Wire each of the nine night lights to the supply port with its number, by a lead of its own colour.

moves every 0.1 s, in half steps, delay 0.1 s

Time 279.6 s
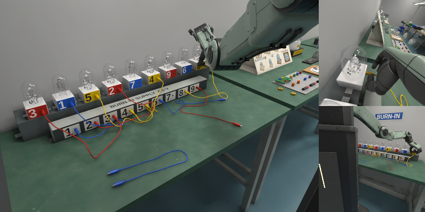C531 R567612545483593533589500545012t523534629i523578630m508553589r487548580e556560423

R515488476t499500500
R508494488
hold
hold
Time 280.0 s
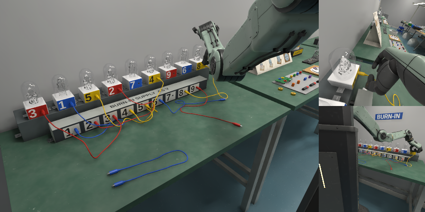C531 R571609540483593533589500545012t522534629i523578630m508553589r487548580e558565418

hold
R501502479500510500500
R502504453500524500500t500499500i500501500
R502512427500540500500
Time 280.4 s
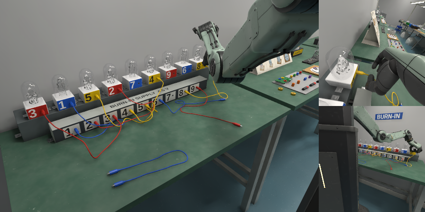C531 R571610537485593533592500540012t522534629i523578630m508553589r487548580e557567417

R500520407500552500500t500498500i499502500
R503530392498560499500
R503536388498562499500t500498500i500502500
R504544386498564499500i500501500
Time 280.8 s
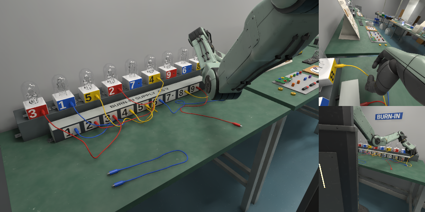C531 R572615516499593537600500501015t522533629i523580630m508553589r487548580e553576408

R505550389497562501500t500498500i500502500
R503550400497558501500i500501500
R503548411497550498500
R502540435496538500500
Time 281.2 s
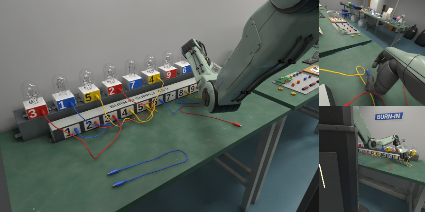C531 R574625493515593534591501458018t522531628i523582630m508553589r487548580e550583399

R501528458497526501500
R501512479
hold
hold
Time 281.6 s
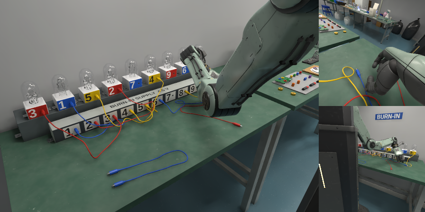C531 R574630485520593530583500444018t522531628i523582630m508553589r487548580e550585397

hold
R507508514500504500500
R516518527500508500500
R519522536497510501500t500502499i500497499m500500499r500500499
R521524542499512502500t500501500i500499500m499500500r500501500
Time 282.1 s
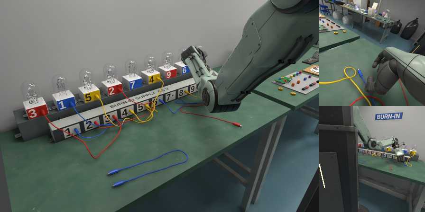C531 R576632488521593529581500442018t522531628i523582630m508553589r487548580e550582401

R520526535500510500500t500502500i500498500
R514530523500506500500t500500501i500500501m500500501r500500501
R507528512
R502522504
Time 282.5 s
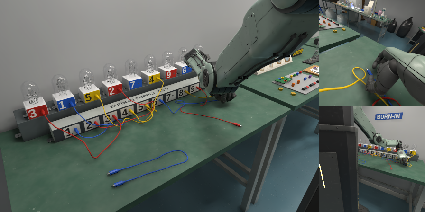C531 R581639495523594527577499436016t522532629i523580631m508552589r487549580e551571413

R500514500
hold
hold
R501504498500502500500t500501500i500499500
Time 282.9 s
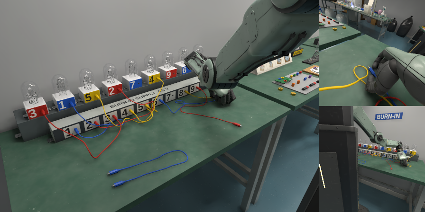C531 R581641496523593527577500436016t522532629i523580631m508553590r487548580e551570414

Rt500504500i500496500
Rt500505500i500495500
R498504499i501495500
hold
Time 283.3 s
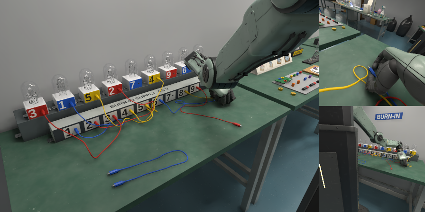C531 R581641496523593527576500435012t523534629i523577631m508553590r487548580e551570414

R501504498t499502500i500498500
hold
Rt500502500
Rt500503499i501495498m500500499r500500499
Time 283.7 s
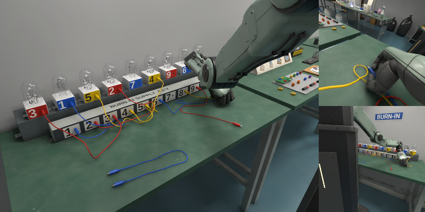C531 R580641496523593527576500435008t523537628i524574631m508553590r487548580e551570414

Rt500510496i502488495m500500496r500500496
Rt501511495i503487494
Rt502515493i503486493m500500496r500500496
Rt501510496i501491496m500500496r500500497
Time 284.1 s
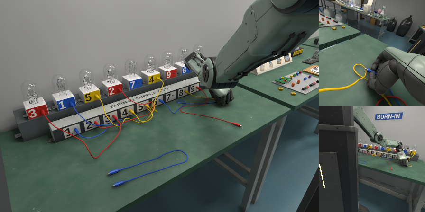C531 R581642496523594527576500435000t523542626i525567628m508553586r487548577e551570414

Rt501507498i499493497m500500496r500500497
Rt501509497i499491496m500500496r500500497
Rt502511496i502489495m500500496r500501497
Rt502513494i503487493m500500496r500501497
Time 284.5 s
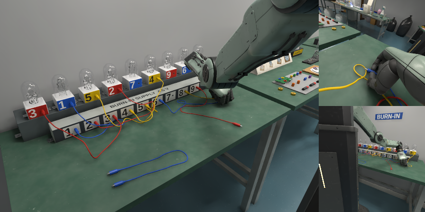C531 R581641496523593527576500435000t522543627i525567629m508553581r487549572e551570414

Rt502517492i503484491m500500497r500501497
R500490500t503518491i502482490m500501497r500501497
R500474500r500501498
R500458500t503517492i502484491r500502499
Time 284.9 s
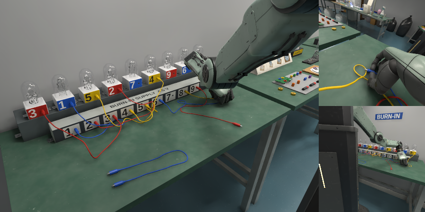C531 R581641495523594527576500435000t521543628i526566630m508553577r487550569e551570414

R497446501t502513494i502487493m500501498r500502498
R494432506t502510496i502490495
R489422510t502511495i502488494
R484416514500492500500t502514493i502486492m500500501
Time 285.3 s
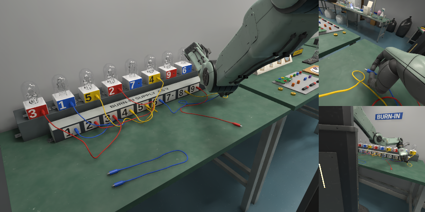C531 R580629496523594527576500435000t522543628i526566631m508554574r487552566e551572412

R479414517498480499500t503516491i502485490r500500501
R473428520497466501500t503518490i503483489
R470450524497454501500t504520489i504481487
R471468522497446501500
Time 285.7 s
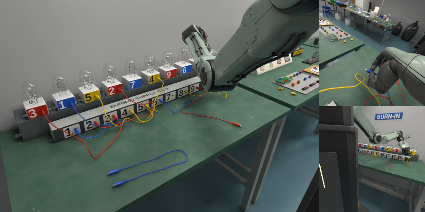C531 R575611500518594529585500447000t522543628i525566631m508554575r487552567e549572412

R474480521497444501500
R474488521500444500500t503520489
R473496523500444500500
R473504523498444499500
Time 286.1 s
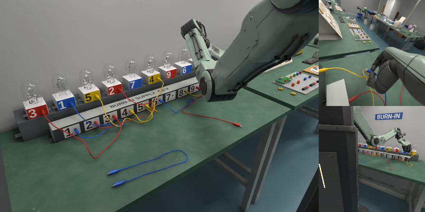C531 R568606506503595532600500492000t522543628i525566631m508554575r487552567e549579404

R473510523497444501500
R473518523499446502500
R474524526500446500500
R469526533500452500500
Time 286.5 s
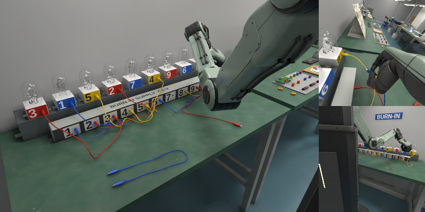C531 R562608510491595529596500529000t522543628i525566631m508554575r487552567e551582400

R463526543500462500500
R461524546500476500500
R463518545500488500500
R470514540
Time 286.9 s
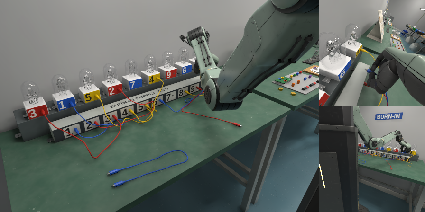C531 R554613519484596524583499556000t522543628i525566631m508554575r487552567e551581402

R477510533
R485506519
hold
R499500502t502517491i504483489
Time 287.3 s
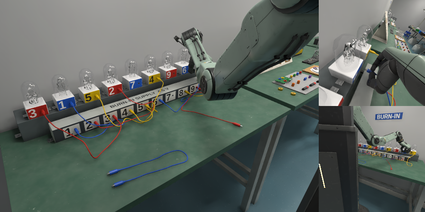C531 R549616526484596524582499557000t522543628i525566631m508554575r487552567e549576407

Rt501513494i503487492m500500499r500500499
Rt501509496i502491495
Ri502490494
Rm500500501
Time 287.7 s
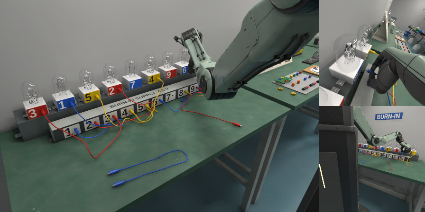C531 R548616526484596524582499557000t521543629i525566631m508554574r487552566e549576407

Rr500500501
hold
R499498502
R493498510499500502500
R487498516
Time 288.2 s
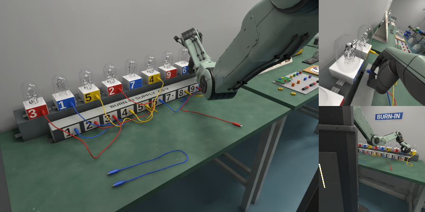C531 R548615526484596524582499557000t521543629i525566631m508554575r487552567e549576408

R489498514498502499500
R491500511498504499500
R492498509500506500500
R493498507t501510495
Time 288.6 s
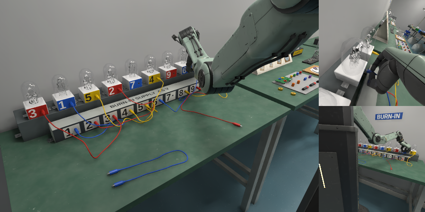C531 R546615529484596523583500556000t521543629i525566631m508554575r487552567e547572411

R494498506502502501500t502512494i503488492
Rt503514493i503485491
R495500504t503516491i502484489
Rt504518490i501483488
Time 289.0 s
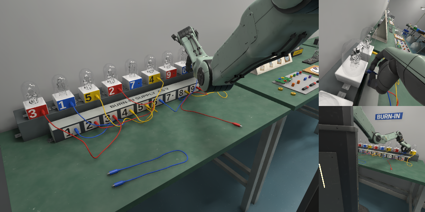C531 R546615530484596524584500554000t520543629i528566631m508554575r487552567e547571412

Rt505520489i502481487
Ri504480486
Rt506521487i505478484
Rt506523486i504477483
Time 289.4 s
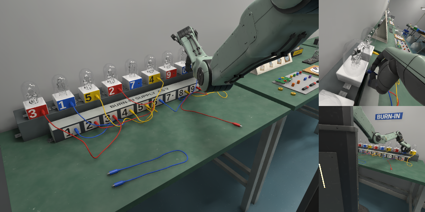C531 R545615530484596524584500554000t519543628i525566632m508554575r487552567e547571412

Ri505477483
R496500507
R493500510498502499500
R490498512
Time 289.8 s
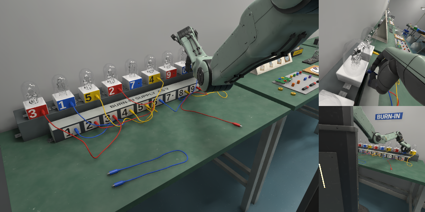C531 R545615530484596524584500554000t519544628i525566632m508554575r487552567e546570413

R489500514498502499500
R487500516
R486498517
R487498516498502499500
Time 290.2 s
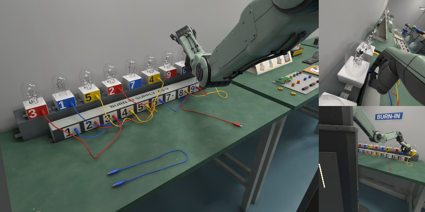C531 R545615531485596523585500552000t517544628i525566632m508554575r487552567e546568414

R489496510
hold
R491496511
hold
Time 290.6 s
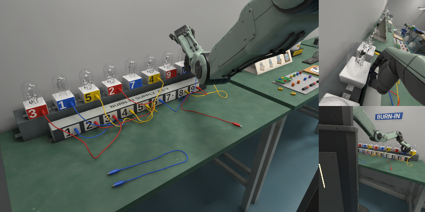C531 R544615531486596523586500551000t517544628i525566632m508554575r487552567e545567415

hold
R490496512
R489498514
R489498514502498501500
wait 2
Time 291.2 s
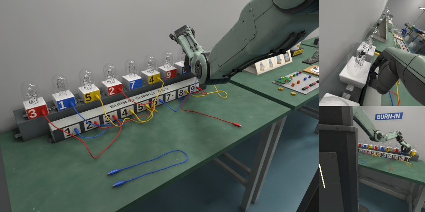C531 R544615532486596523586501552000t517544628i525566632m508554575r487552567e545567416

R495498508
R498498503502500501500t506518490i504482488
R499500502t502506497i501493496
Rt500499500i499500500
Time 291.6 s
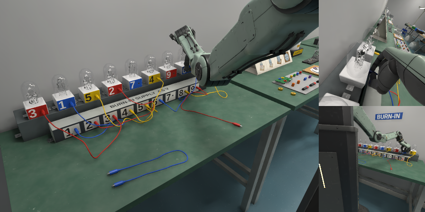C531 R544615531485596524586501551000t518544628i525566632m508554575r487552567e545568415

Ri500501500
Rt500499500i500501500
Rt500499500i500501500
Rt500497500i500503500
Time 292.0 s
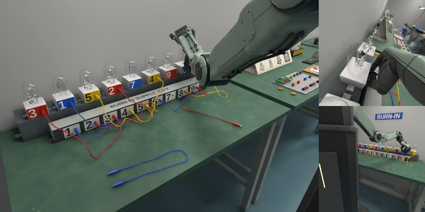C531 R544615532485596524586501552000t517542628i524568632m508554575r487552567e545568415

Rt502492500i499509499m500499504r500498503
Rt503490501i498512499m500498508r500498506
Rt504494501i499507499m500498509r500499506
Rt503499501i500502500m500499508r500499507
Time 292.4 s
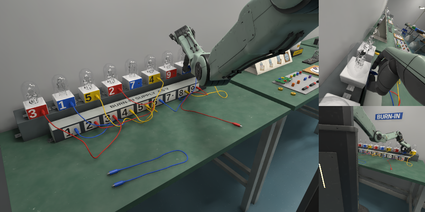C531 R544615532485596524586501552013t520533629i523579631m508553582r487550572e545568415

Rt502502500i500499500m500500506r500499506
R501496498r500498505
R504488493
R511480486
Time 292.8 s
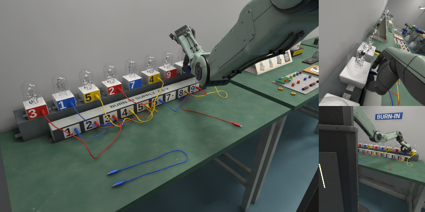C531 R544614531485596524586501551012t522535629i523579631m508552589r487548579e545569414

R518478476m500500501
R521478471
R521482471
R517486478
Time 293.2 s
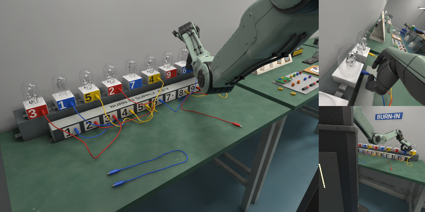C531 R548610526485596524586500552012t522535629i523579631m508552590r487548579e547573411

R509494489
hold
hold
R498500499
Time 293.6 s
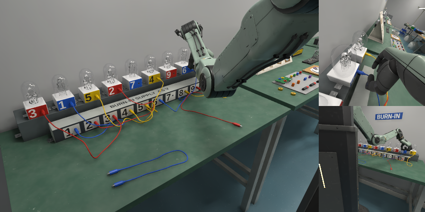C531 R550609524485596524586501552012t522535629i523579631m508552590r487548579e548575409

hold
R497500501 B499500500
R492500502 B496500500
R487500506 B493500500
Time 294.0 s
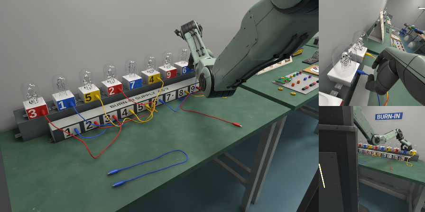C531 R549609524485596523586501552012t522535629i523579631m508552590r487548579e549575409

R486500507 B491500500
R483498508 B490500500
R477498509 B488500500
R475500510 B486500500
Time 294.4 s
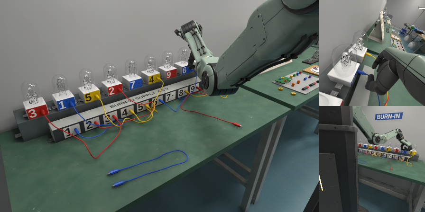C531 R549609524485596523586501552012t522535629i523579631m508552590r487548579e551572409

R473500509 B486500500
R474498511 B486500500
R474498511 B485500500
R475500510 B486500500
